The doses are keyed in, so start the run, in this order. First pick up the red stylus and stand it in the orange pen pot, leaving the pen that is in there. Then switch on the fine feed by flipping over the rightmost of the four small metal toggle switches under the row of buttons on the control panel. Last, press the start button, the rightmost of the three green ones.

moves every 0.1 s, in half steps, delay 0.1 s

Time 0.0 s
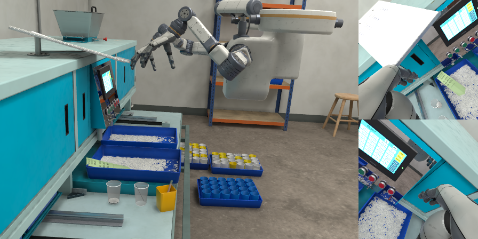C516 R459563695501600501400501506096t515488623i521606624m504606625r487607622l472604602e518536749 L480543590500600500600500494096t515512623i521394624m504394625r487393622l472396602e547538558

hold
Lm500502500
Li498500500m500519499r500511501l500502501
Li496500500m500544485r500542494l502524507
Li495500500m502554462r502563467l506554496
Lm502539457r503549448l507560468
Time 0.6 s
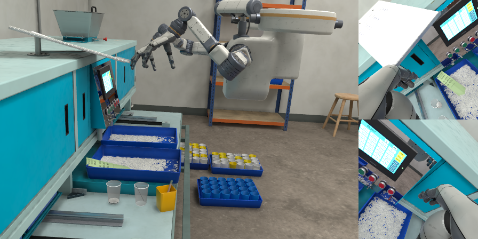C516 R458563695501600500400501506096t515488623i521606624m504606625r487607622l472604602e518536749 L480544590500600500600500494085t515512623i518395624m504430616r487425619l473413608e547538558

Li498500500m502516471r502521458l504536455
Ll501510466
Lm500501494l500499487
Lm500500495r500500498l501500497
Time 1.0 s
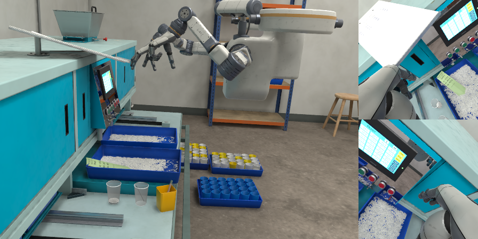C516 R458563695501600500400501506096t515488623i521606624m504606625r487607622l472604602e518536749 L480544590500600500600500494072t515512623i515395624m506457579r490461570l478462564e547538558

R500506500 L500506500r500500498l501500498
R500518500e500518500 L500518500r500500498e500518500
R500536500e500534500 L500534500r500500498e500534500
R500548500e501544502 L500548500l500500499e504542498
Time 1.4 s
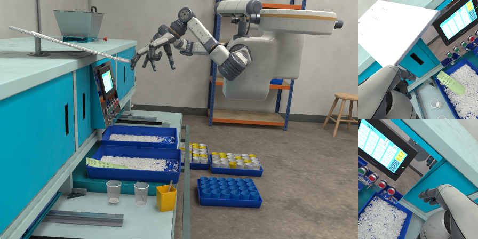C516 R459566695501600501400501506096t515488623i521606624m504606625r487607622l472604602e518540749 L480546590500600500600500494072t515512623i515394624m506456574r490461568l479462561e547542558

R500550500e501546502 L500550500r500499499e506544498
R500546500e500546500 L500548500r500499499l500499499e502546499
R500540500e499544498 L500542500e498544501
R500532500e499538498 L500532500e493542503
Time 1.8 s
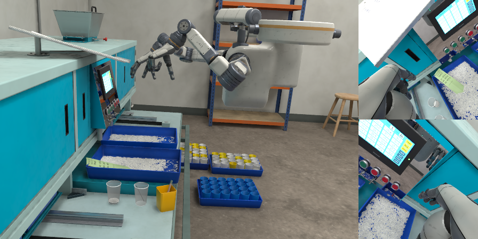C516 R458576695501600500400501506096t515488623i521606624m504606625r487607622l472604602e518550749 L480557590500600500600500494072t515512623i515394624m506456574r490460567l479461560e548552557

R500516500e499522498 L500516500e492526501
Le496508502
hold
hold
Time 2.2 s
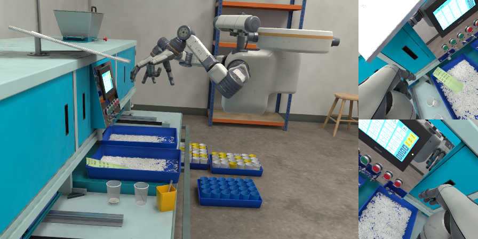C516 R458579695501600500400501506096t515488623i521606624m504606625r487607622l472604602e518552749 L480560590499600500600501494072t515512623i515394624m506456574r490460566l479461560e547555558

hold
L503514516498508501500t500497501i500503501
L505530533497516503500t500488502i500511502
L505540543495520504500t500489501i500511501
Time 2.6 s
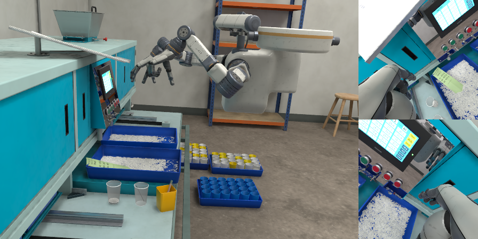C516 R458579695501600500400501506096t515488623i521606624m504606625r487607622l472604602e518552749 L480562592499600499599501490069t515510624i515397624m506456574r490460566l479461560e549555557

L505544548496522506500t500489499i500513496
L505552559496528506500t500492496i500511491
L508556564494530507500t500490490i501513483
L509560568494532507500t501488484i501511487
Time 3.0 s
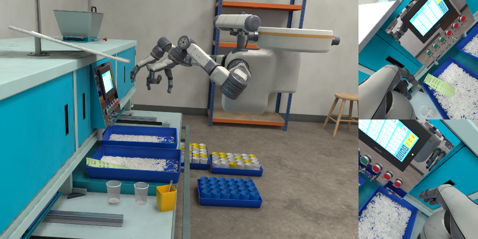C516 R458579695501600500400501506096t515488623i521606624m504606625r487607622l472604602e518552749 L481573603494600496596504471044t515495622i515416619m506456574r490460566l479461560e551557557

L510562570494534507500t501490486i501510492
L507562569494534507500t501488492i501510498
L507564569494534507500t500490497i500505499
L507562569494532507500t501490499i501505500
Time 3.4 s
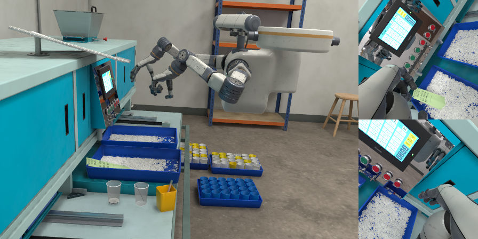C516 R458579695501600501400501506096t515488623i521606624m504606625r487607622l472604602e518552749 L483586618488599493585507448022t517480607i517430607m506456574r490460566l479461560e548563559

L510562570494532507500t499500500i500502500r500500499
L510562570494534507500t500496498i501509497m500500498r500500497l500500498
L509562568494532507500t500499500i500502500m501500500r500500499l501500500
L507564569494532507500t501498500m500500501r500500501l500500501
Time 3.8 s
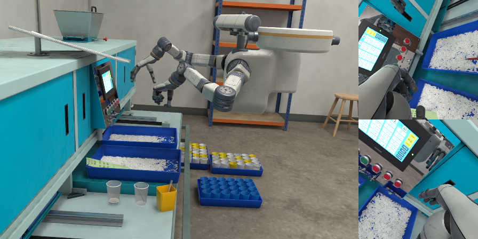C516 R458579695501600501400501506096t515488623i521606624m504606625r487607622l472604602e518552749 L484600633481598492569507428012t517473606i518436606m506457573r490460565l479461559e542574564

L507564569494532507500t501497499i501503499m500500501r500500501l501500500
L509564568494532507500t501489496i502511495m500500497r500500498l500500497
L509564568494530507500t500500501i500499501m500500501r500500501l500501500
L510568570496530506500m500500501r500500501l500500501
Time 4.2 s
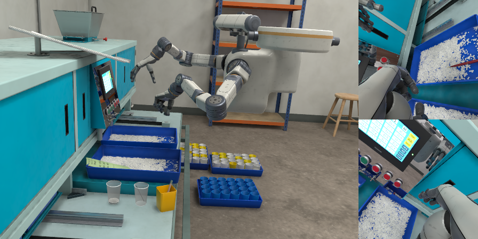C516 R458579695501600501400501506096t515488623i521606624m504606625r487607622l472604602e518552749 L486614649474596492549506413002t518467604i519442604m506457572r490460565l479461558e537584573

L510570570496530506500
L510572570496528506500
L508574570496526506500
L508574570496524506500
